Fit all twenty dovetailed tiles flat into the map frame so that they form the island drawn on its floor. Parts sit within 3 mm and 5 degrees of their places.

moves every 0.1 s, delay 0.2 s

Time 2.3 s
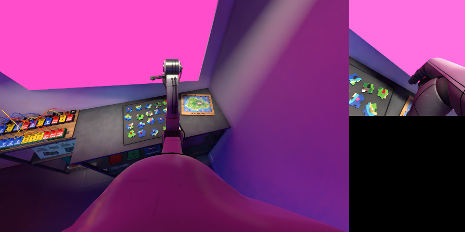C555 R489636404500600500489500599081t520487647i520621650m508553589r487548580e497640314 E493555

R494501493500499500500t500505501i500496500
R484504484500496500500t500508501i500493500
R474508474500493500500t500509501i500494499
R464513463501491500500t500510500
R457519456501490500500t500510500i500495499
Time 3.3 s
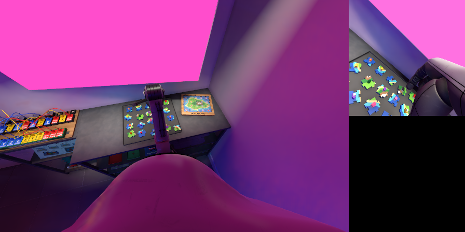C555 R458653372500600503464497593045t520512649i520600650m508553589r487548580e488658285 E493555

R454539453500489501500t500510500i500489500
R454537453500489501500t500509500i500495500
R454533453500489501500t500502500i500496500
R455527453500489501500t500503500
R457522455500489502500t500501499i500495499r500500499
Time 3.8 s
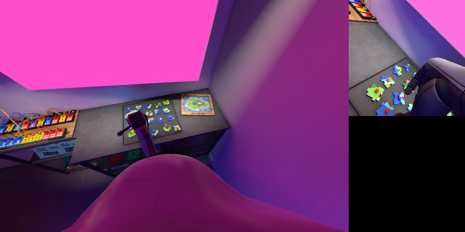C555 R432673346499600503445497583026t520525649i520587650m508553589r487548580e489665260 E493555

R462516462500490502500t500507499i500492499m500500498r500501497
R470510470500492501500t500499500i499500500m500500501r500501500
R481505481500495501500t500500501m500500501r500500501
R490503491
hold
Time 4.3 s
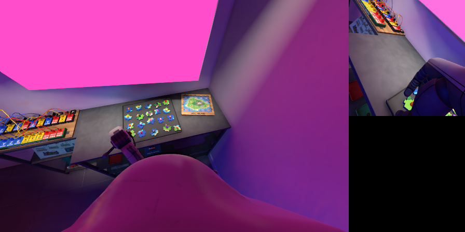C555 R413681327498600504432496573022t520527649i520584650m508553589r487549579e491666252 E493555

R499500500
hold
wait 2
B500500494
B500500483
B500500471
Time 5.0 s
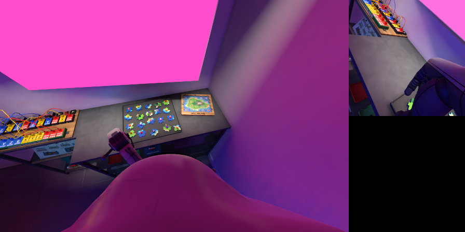C555 R412682327497600503432496573022t520527649i520585650m508553590r487548580e491666252 E493555

R501500501 B500500460
R502500501 B500500452
B500500446
B500500442
B500500441
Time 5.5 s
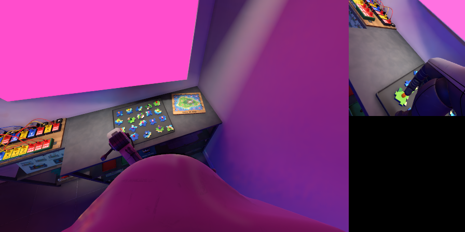C555 R413682327497600503432496573022t520527649i520585650m508553590r487548580e492666252 E493555

B500500442
B500500445
B500500451
B500500459
B500500469
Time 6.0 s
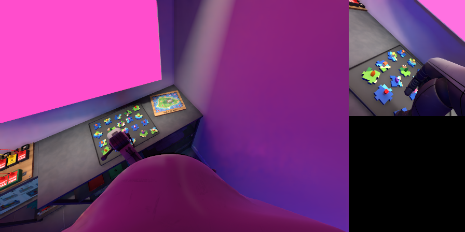C555 R413682327497600503432496573022t520527649i520585650m508553590r487548580e492666252 E493555

B500500480
R499500499 B501500492
B506500499
B517500501
B531500501
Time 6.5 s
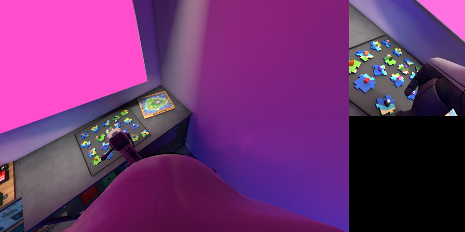C555 R412682327497600503432496573022t520527649i520585650m508553590r487548580e491666252 E493555

R499501504499500500500 B542500501
B548500500
R500501502 B551500500
B550500500
B545500501
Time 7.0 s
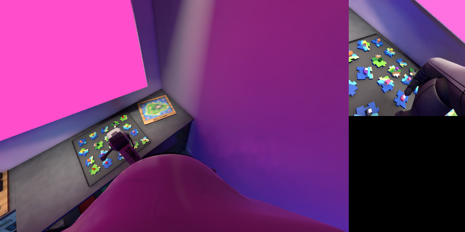C555 R412682326497600503432496573023t520527649i520585650m508553590r487548580e491666254 E493555

B536500500
B524500500
B511500500
hold
hold
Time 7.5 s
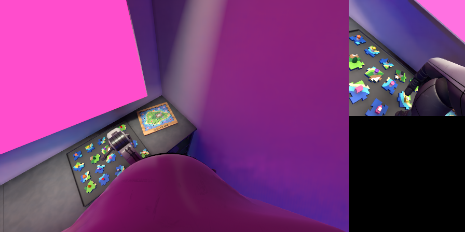C555 R412682326497600502432496573022t520527649i520585650m508553590r487548580e491666250 E493555

hold
hold
E501500
E513496
E536489
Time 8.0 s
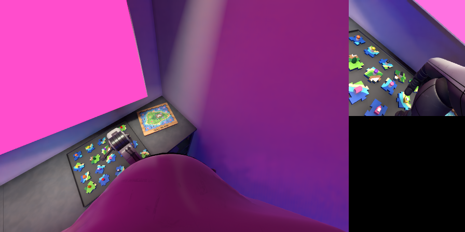C555 R412682326497600503432496573022t520527649i520585650m508553590r487548580e491666251 E493555

E557482
E561481
E543486
hold
hold
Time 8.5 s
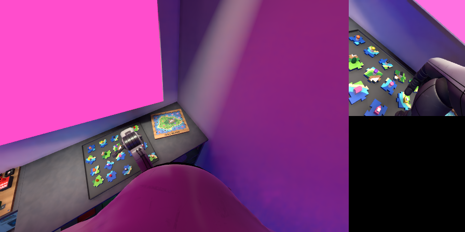C551 R435683342498600503450496586022t520527649i520585650m508553590r487548580e495667252 E506551

hold
hold
hold
hold
R500500500500499500500t500502500i500498500
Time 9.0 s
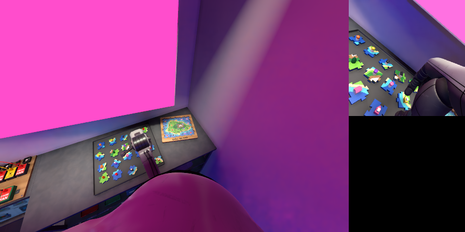C550 R441683345498600504454496589022t520527649i520585650m508553590r487548580e496667252 E509550

R499500500500496500500t500506499i500495499m500500499r500500499
R498501499500490500500t500502500i500498500m500499500r499500500
R498503499500483500500r499500500
R497504500500477500500m500500501r500500501
R495506500500472500500r501500500
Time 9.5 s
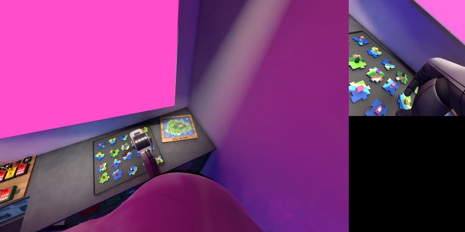C550 R440683345498600503444496583017t520531649i520582650m508552589r486548580e496667253 E509550

R495508499500470500500
R495509499499470501500
R495511499499469501500
R495513499500469500500
R495513500500470500500
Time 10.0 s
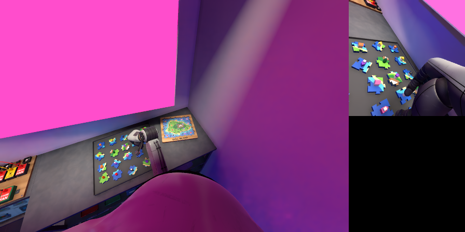C550 R438687344496600502412496547019t520530649i520583650m508552590r487548580e495666260 E509550

R495513500499470500500
R495512499499470500500
R495510499500471500500
R495507499500475500500
R496505500500480500500
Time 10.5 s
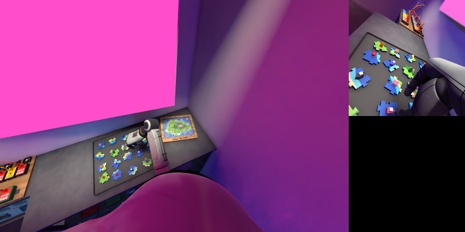C550 R435694344496600499401496489019t520530649i520583650m508552590r487548580e491663274 E509550

R498503500500488500500
R500501500500495500500
R500500499500498500500
hold
R500500500
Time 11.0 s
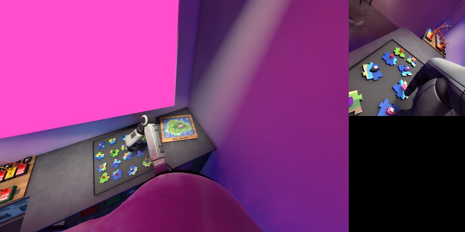C550 R433697344496600498409496458019t520530649i520583650m508552590r487548580e488659283 E509550

hold
R501501500t500503500i500497500
R504508500500501500500t500506500i501494500
R507516500500502500500t500506500
R505521500t500506500i501494500
R501522500t500505500i501494500
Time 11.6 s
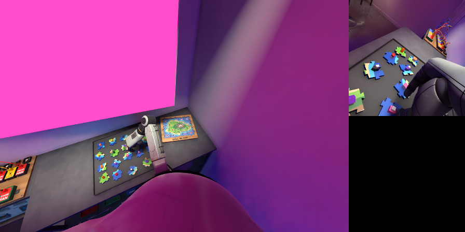C550 R435701344496600498409496459012t520534649i521578650m508552590r487548580e489660281 E509550

R500518500t499505500i500494500
R500513499t499505500i500494500
R500507499t500506500i500494500
R500503500t501506500i501494500
Rt501504499i501496499m500500499
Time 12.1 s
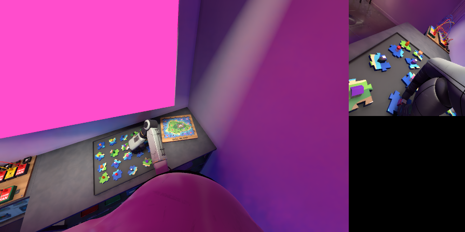C550 R435709343496600498409496460001t519541649i521571651m508552590r487548580e489660280 E509550

Rt501507497i501492497m500500497r500500498
Rt501512495i502488495m500499496r500500496
Rm500500496
Rm500500496r500500496
Rm500500496r500500497
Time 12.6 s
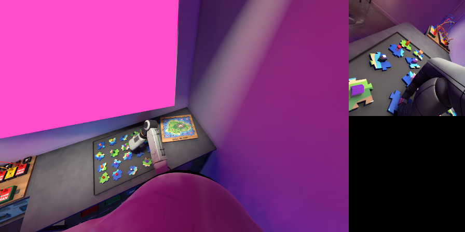C550 R435709344496600498409496460000t519542649i522569650m508552586r487548576e489660280 E509550

Rm500500496r500500497
Rm500500496r500500497
R500499500
R500497500m500500496r500501497
R500492500
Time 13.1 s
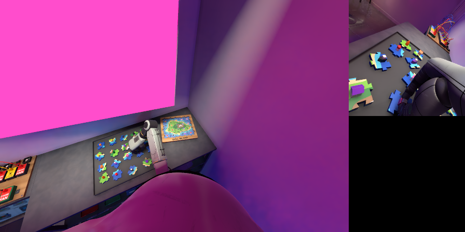C550 R435709344496600498409496460000t519542648i522569650m508552580r487548572e489660280 E509550

R500486500
R500479500m500501498r499501498
R500475500
R500478500
R500484501m500501499r500502499
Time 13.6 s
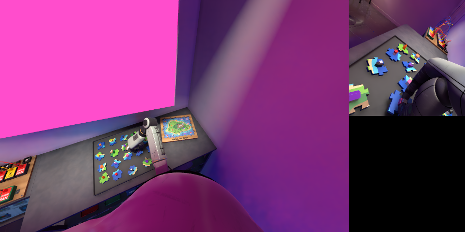C550 R435700343496600499409496460000t519542648i522569650m508553576r486550568e489660281 E509550

R500491500499500500500
R500497500
hold
hold
R503500502500502500500
R507499506500504500500
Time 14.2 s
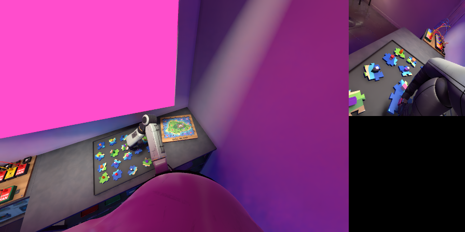C550 R435696344496600498409496460000t519542648i522569650m508554575r486552567e489660282 E509550

R517499514500510499500
R528499524500516499500
R539500533500522500500
R547500539501527500500
R550500541501529499500
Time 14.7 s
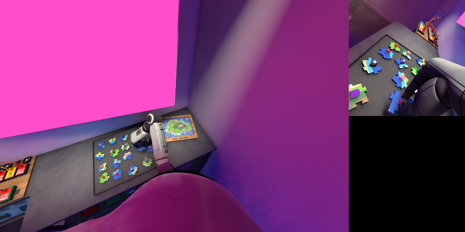C550 R443696350497600498403496474000t519542648i522569650m508554575r486552567e492660283 E509550

R550500542500529499500
R550500543500529499500
R550500543501530499500
R550500542501530498500
R551499542501529498500
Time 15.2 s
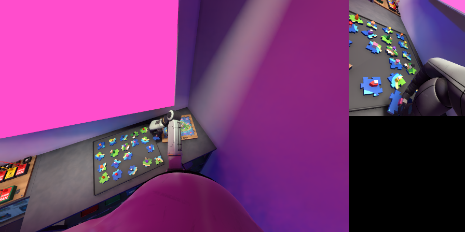C550 R473696375496600499406497533000t519542648i522569650m508554575r486552567e503658286 E509550

R550500543501529499500
R550500544501530499500
R550500543501530498500
R550499543501529498500
R550499542501529499500
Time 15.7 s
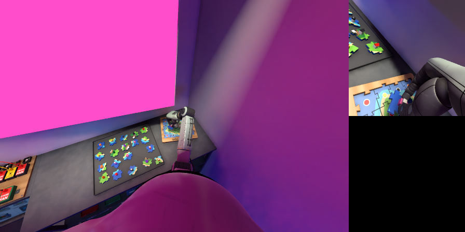C550 R501696398498600500438498579000t519542648i522569650m508554575r486552567e510654295 E509550

R548499541501529499500
R542500537501525498500
R533502530501520498500t503511497
R521511519501513498500
R510520509501507499500
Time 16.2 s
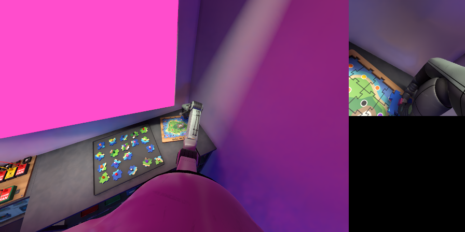C550 R525696418498600501481499598000t519542648i522569650m508554575r486552567e516646305 E509550

R503521503
R500515501
R499508500
hold
hold
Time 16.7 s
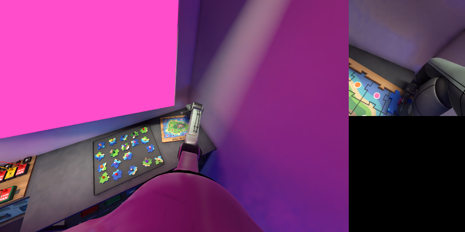C550 R532704423499600501494499600000t520542649i522569650m508554575r486552567e517642309 E509550

hold
R498500500
R497500501500498500500
R497500501
R498499501500498500500
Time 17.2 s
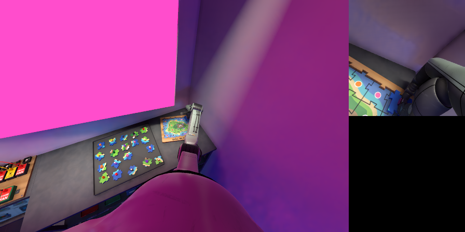C550 R531705423500600501494499600000t520542649i522569650m508554575r486552567e517642309 E509550

hold
hold
hold
Rt501512496
R500501499
R500502499
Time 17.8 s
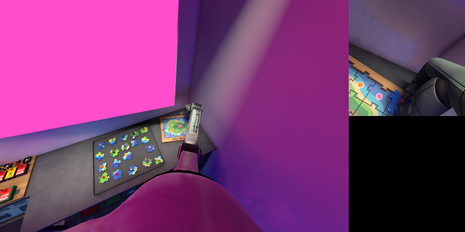C550 R530705423500600501491499600000t520542649i522569650m508554575r486552567e517642310 E509550

R500503500
R500504500
R500504500
R500503500
R500502500
